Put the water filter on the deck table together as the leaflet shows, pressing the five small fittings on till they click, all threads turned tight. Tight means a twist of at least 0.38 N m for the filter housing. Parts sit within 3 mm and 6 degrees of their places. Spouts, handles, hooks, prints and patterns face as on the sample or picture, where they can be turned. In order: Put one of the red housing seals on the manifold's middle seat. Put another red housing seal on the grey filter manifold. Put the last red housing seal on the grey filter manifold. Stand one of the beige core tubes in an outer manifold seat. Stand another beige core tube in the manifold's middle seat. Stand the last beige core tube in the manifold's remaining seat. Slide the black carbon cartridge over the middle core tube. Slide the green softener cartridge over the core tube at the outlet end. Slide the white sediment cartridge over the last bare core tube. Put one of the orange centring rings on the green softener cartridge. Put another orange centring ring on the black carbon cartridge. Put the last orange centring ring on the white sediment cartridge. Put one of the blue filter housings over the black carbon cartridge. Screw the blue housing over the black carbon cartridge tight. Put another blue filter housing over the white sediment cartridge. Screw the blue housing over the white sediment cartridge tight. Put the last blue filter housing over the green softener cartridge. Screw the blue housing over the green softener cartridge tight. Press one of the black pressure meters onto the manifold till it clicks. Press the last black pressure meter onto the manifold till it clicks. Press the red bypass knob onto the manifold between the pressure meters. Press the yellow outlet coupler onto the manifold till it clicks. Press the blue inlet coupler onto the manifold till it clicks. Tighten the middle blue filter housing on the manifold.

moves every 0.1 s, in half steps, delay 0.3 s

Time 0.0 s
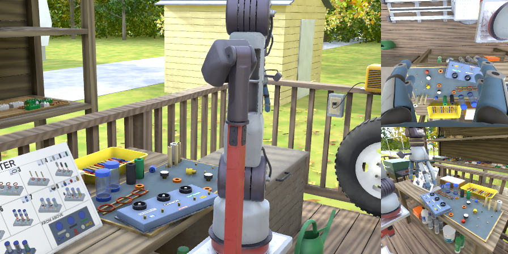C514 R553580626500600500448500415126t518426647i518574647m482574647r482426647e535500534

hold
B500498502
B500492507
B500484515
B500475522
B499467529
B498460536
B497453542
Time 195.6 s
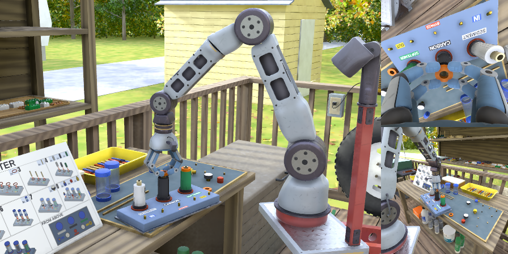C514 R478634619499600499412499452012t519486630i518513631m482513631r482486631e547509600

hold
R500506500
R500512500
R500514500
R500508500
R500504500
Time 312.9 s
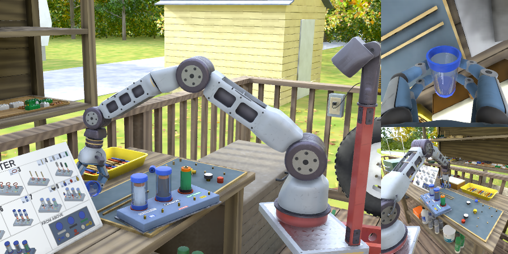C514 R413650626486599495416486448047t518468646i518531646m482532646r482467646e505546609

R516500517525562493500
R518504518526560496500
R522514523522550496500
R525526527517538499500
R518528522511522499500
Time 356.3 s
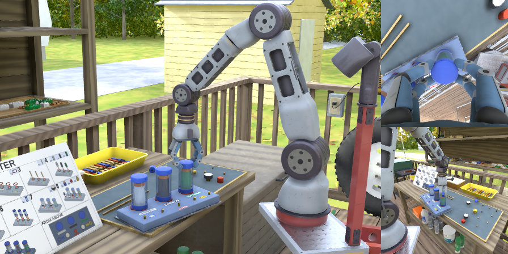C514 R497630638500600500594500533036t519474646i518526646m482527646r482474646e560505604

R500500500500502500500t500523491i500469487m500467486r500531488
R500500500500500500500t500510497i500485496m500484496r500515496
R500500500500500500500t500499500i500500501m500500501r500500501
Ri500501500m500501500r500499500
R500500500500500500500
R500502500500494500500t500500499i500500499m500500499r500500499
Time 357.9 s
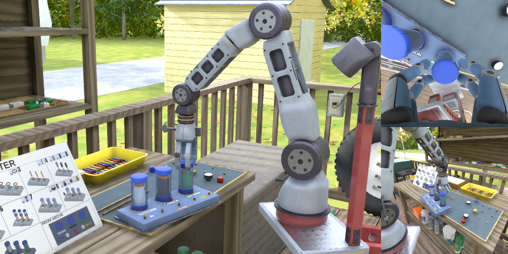C514 R497630638501600500510500599053t519465646i518534646m482535646r482466646e560505604

R502500501500382500500
R502500501500384500500
R500500500500384500500
R500500500500388500500
R500500500500402500500
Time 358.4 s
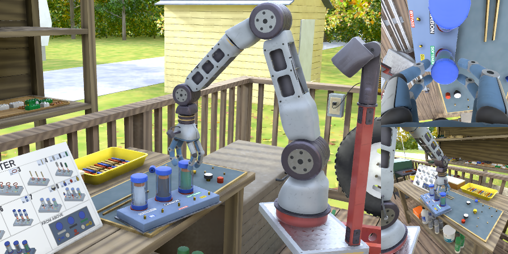C514 R497630638500600500418500557053t519466646i518534646m482534646r482466646e560505604

R500500500500424500500
R500500500500456500500
hold
hold
hold
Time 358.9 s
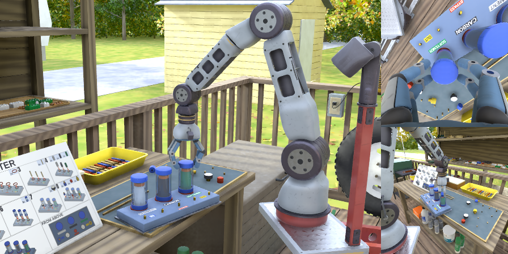C514 R497630638500600500403500475053t519466646i518534646m482534646r482466646e560505604

hold
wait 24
R499476502t500502500i500498500m500497500r500503500
R498448506t500504500i500496500m500495500r500505500
R492420520t500504500i500496500
R485408537t500504500i500496500m500495500r500505500
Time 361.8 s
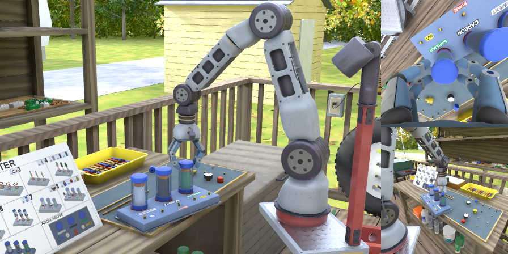C514 R497630638500600500404500472053t519466646i518534646m482534646r482466646e560505604

R480396550t500501500i500499500m500499500r500501500
R479392556t500506499i500491498m500491498r500509498
R476392559500498500500t500501500i500499500m500499500r500501500
R474400565t500502500i500497500m500497500r500503500
R467430582t500510498i500487497m500487497r500513497
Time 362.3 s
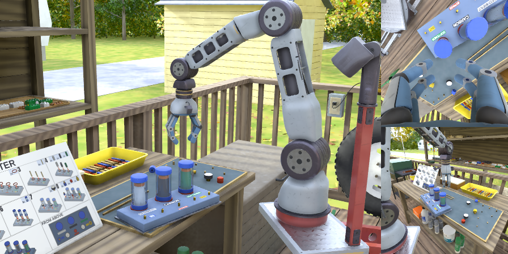C514 R494610645500600500404500473044t519470646i518530646m482529646r482471646e567503602

R460468599t500500501i500500501m500501501r500498501
R460522597501498498500r500496501
R467566582m500508502
R475600561
R482614547
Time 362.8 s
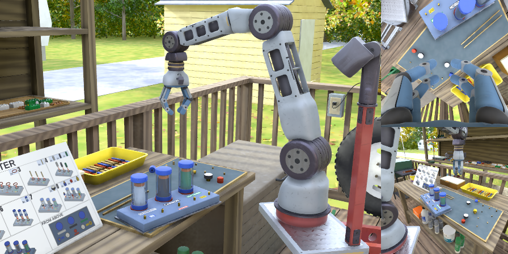C514 R486588665500600500404499472026t519478645i518520645m482519645r482481645e561506610

R484620539i500501500
R485622537
R485620537
R485618537502498501500
R485608535
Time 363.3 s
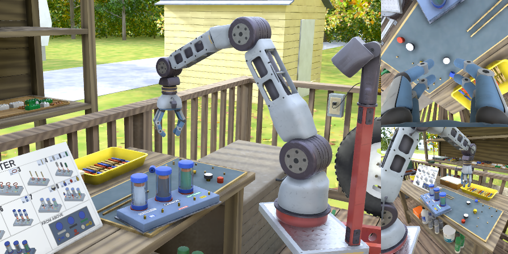C514 R480616682501600500404500471038t519473647i518527647m482527647r482473647e547515624

R487592529
R492564520
R497538511
R498518506
R499508502
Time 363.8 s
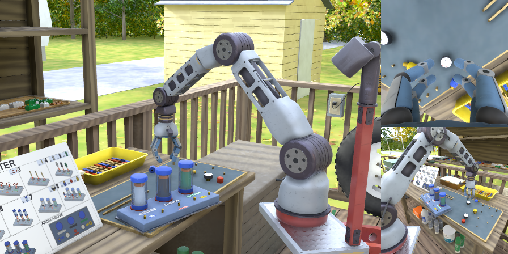C514 R476644691501600500405501470039t519473647i518527647m482527647r482473647e536529637

hold
hold
R500500500
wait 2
R496514499500494500500
R495528496498490501500
R495540496
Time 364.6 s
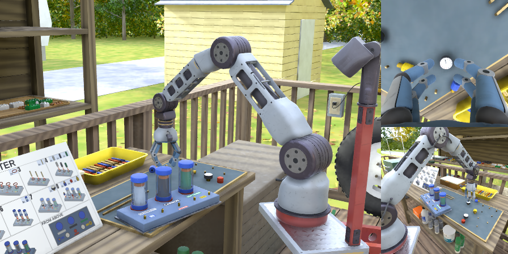C514 R476648692500600500405500470039t519473647i518527647m482527647r482473647e534531639

R498540499500496500500t500503500i500498500m500498500r500502500
R500536500t500506500i500495500m500495500r500505500
R500526500i500495500m500495500
R500514500t500506500i500495500m500495500r500505500
Rt500506500i500495500m500495500r500505500
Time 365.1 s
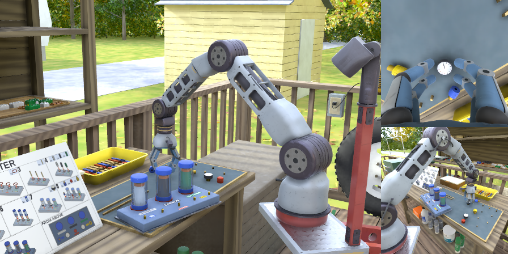C514 R475655691500600499406500465038t519473647i518527647m482527647r482473647e531535641

Rt500506500i500495500m500495500r500505500
Rt500506500i500495500m500495500r500505500
Rt500506500i500495500m500495500r500505500
Rt500501500i500495500m500495500r500505500
Ri500499500m500500499r500505500
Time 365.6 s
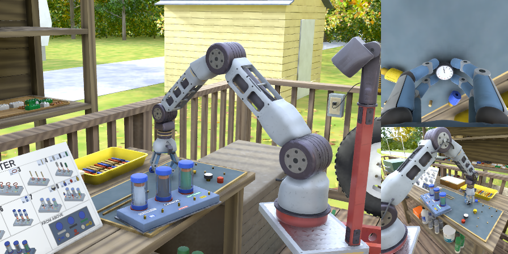C514 R475659691500600500406500465021t519483647i518520647m482519647r482481647e530537642

Rt500509496i500490496m500490496r500509496
Rt500523489i500472486m500472486r500527486
Rt499528485i500464479m500463479r500534479
R501496498t499525487m500465480r500532481
R502480494500502500500
